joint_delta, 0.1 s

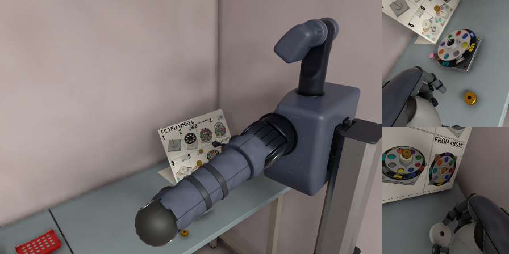R joints 5 6 -20 104 -30 -99 74, 463 -229 58, 0 -1 -100, 48 -88 0, 20, tips 16 22 124, 15 71 125, 7 44 67, -10 40 60, -21 40 54. L joints 28 78 -70 122 50 -27 9, 370 264 92, 0 0 -100, -70 71 0, 40, tips 15 -9 124, 15 -84 125, 7 -43 74, -10 -40 66, -21 -39 60. Torso joints 860. Camera -285 844 891, 63 -65 -42, -72 -69 -3

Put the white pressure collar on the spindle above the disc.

R509530414537551525441485t500509498i501492499m500500498r500500498l500500499 L500499500499500499500500t500500500i500500500m500500499r500500500l500500500
